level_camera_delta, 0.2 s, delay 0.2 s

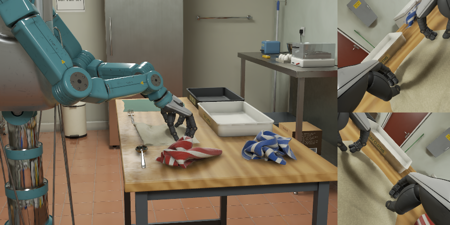R 37 423 1574, 2 100 0, 97 -2 26, 17, tips 15 33 124, 21 64 125, 4 66 125. L 11 424 1766, 2 100 0, -100 2 1, 7, tips 16 -41 121, 21 -60 123, 4 -65 124. Base. Camera 437, 0 21 98, 100 1 0

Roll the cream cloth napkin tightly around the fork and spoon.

R495502498500500500483t503522492i499485495m500491497 L496500500500500500502t499505504i500500502m500504501 B500500500
